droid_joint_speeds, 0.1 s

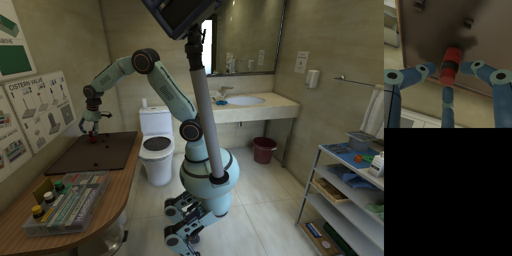R joints 20 16 94 6 39 -100, 535 -188 77, 32 -11 -94, 23 97 -3, 40, tips 0 -28 146, 25 14 147, -24 14 147. Torso joints 156. Base. Camera 72 838 516, -11 -90 -41, -99 13 -2

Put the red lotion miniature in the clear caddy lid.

[0.02, 0.01, 0.01, 0.02, -0.01, -0.03, 0.72, 0.000, 0.000, 0.000, 0.000, 0.000, 0.000, 0.000, 0.000, 0.000, 0.000, 0.000, 0.000, 0.00]
